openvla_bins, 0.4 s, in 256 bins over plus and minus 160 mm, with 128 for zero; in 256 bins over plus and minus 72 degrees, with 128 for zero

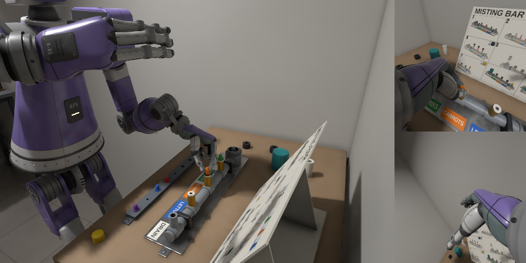R -99 -136 405, 52 -15 84, 83 -13 -54, 96, tips 15 -12 123, 21 106 124, 4 106 125, -13 107 122. L 29 105 734, 13 98 -17, -98 10 -20, 1, tips 16 -34 124, 16 -57 126, 6 -44 69, -10 -41 60. Base. Camera 1356, -4 -91 -42

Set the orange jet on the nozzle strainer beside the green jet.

128 128 128 128 128 128 255 128 128 128 128 128 128 128 128 128 128 128 128 128 133 130 128 127 129 0 128 128 128 128 128 128 128 128 128 128 128 128 128 128 128
